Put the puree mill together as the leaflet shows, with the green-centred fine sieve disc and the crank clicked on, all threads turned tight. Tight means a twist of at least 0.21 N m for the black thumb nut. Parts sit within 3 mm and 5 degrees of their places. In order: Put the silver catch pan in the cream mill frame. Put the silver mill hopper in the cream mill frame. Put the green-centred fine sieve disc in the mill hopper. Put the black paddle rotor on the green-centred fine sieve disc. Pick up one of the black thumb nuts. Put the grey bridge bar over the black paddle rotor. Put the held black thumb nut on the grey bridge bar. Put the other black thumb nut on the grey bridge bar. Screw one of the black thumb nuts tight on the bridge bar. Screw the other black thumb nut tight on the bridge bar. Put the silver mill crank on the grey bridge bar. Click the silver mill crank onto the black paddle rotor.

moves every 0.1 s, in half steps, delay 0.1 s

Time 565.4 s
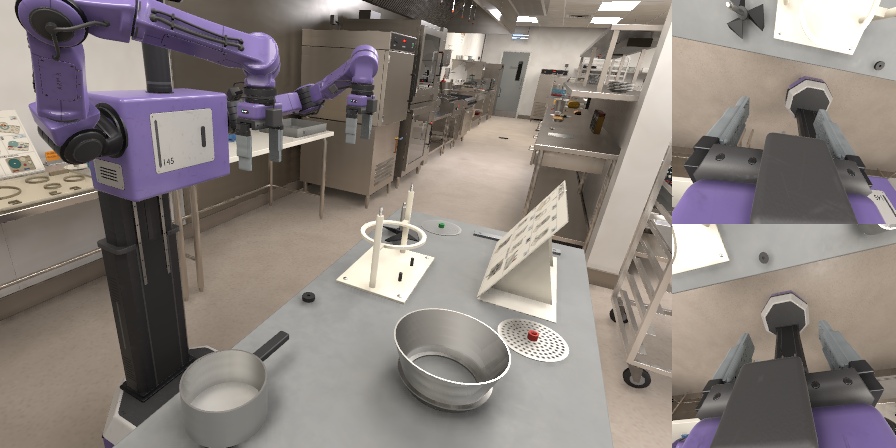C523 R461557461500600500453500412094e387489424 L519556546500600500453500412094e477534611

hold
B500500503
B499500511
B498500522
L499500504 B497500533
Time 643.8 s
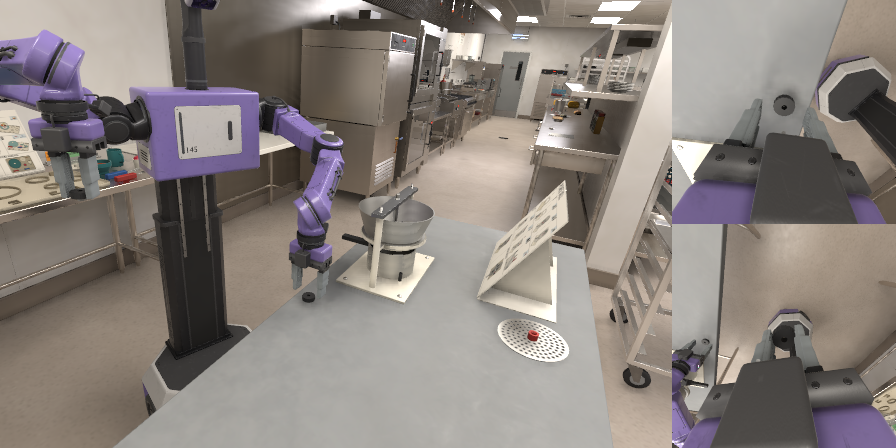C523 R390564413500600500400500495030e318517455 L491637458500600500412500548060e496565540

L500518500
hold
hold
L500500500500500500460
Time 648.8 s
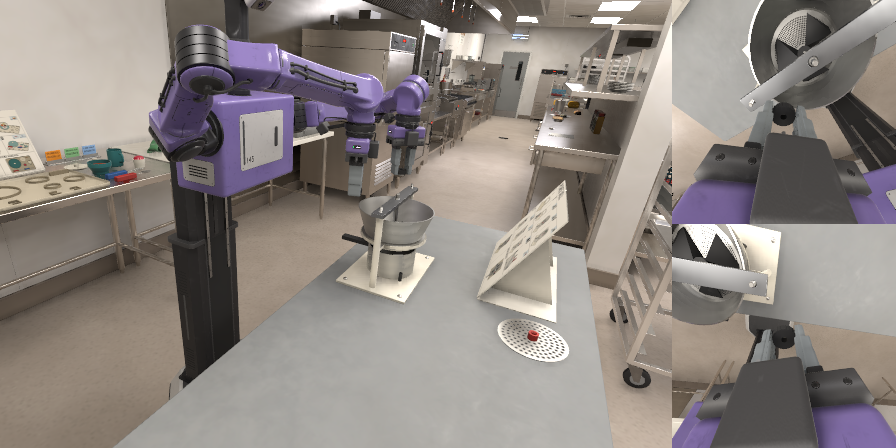C523 R519573471500600500489500401030e449505426 L553573524500600500405500468031e535536604

L494496500 B520501527
B509501514
R491498497 L493496496
hold
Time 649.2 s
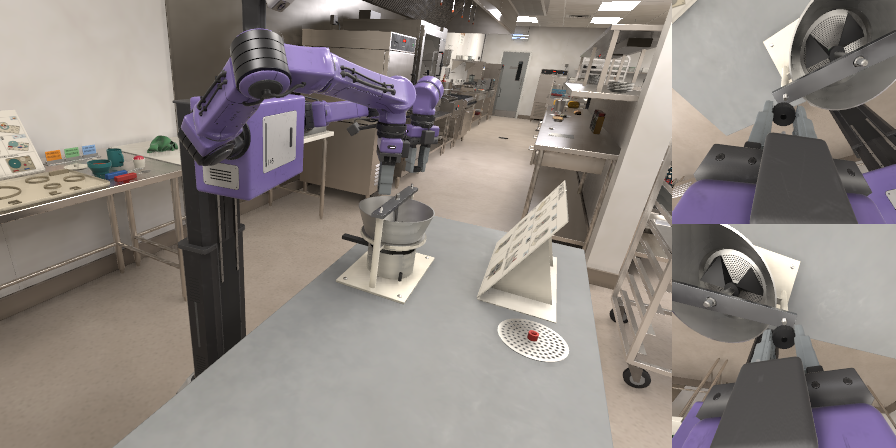C523 R534573477499600500498500400030e468505425 L563574532499600500408500460031e538536610

hold
hold
L504502501
hold
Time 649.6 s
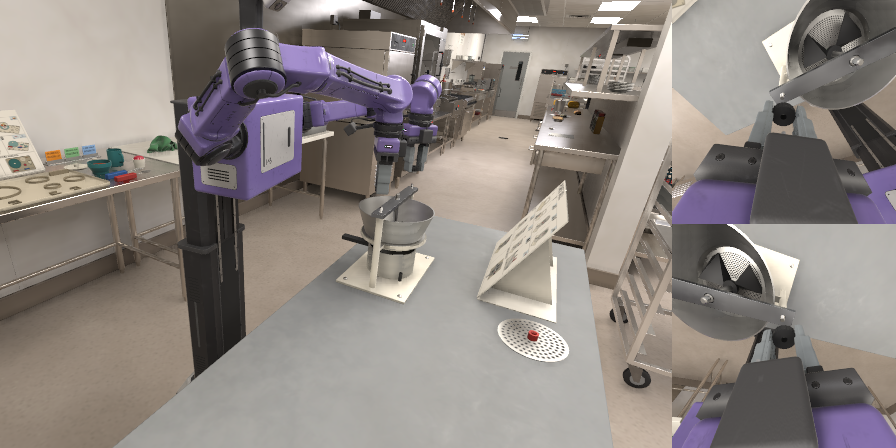C523 R532573476500600500497500400030e467505425 L562573531500600500408500460031e538535610

hold
hold
hold
hold
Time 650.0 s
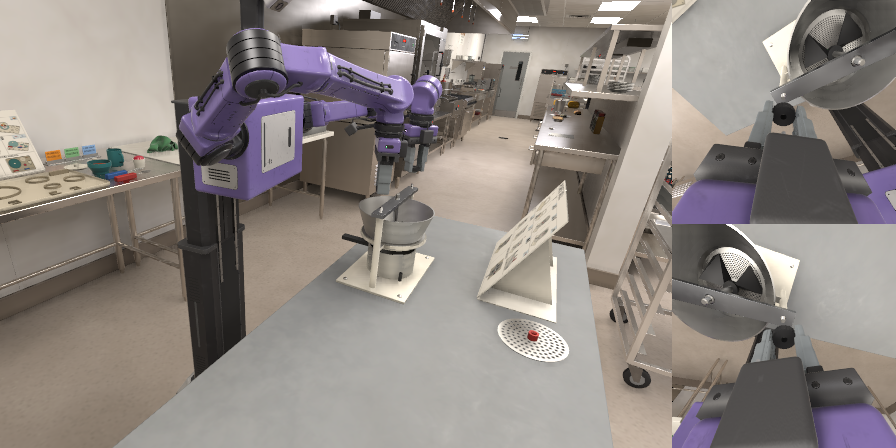C523 R532573476500600500497500400030e467505425 L562573532500600500408500460031e538536610

R502512501 L502512501 B500500500
R504526501 L502526501
R503542503 L502542501
R503550503 L502550501
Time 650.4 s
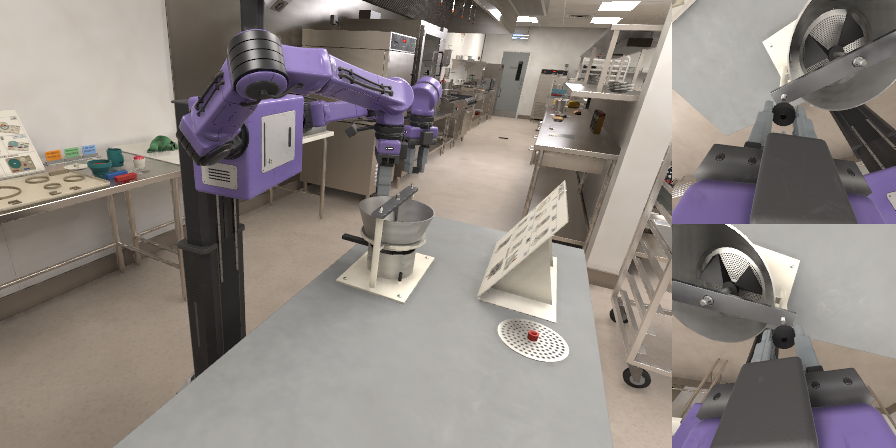C523 R532575476500600500497500400030e467506425 L562575532500600500408500460031e538536610

R502548501 L502548501
R500540500 L499540502
R500526500 L498528499
R500518500 L498520499
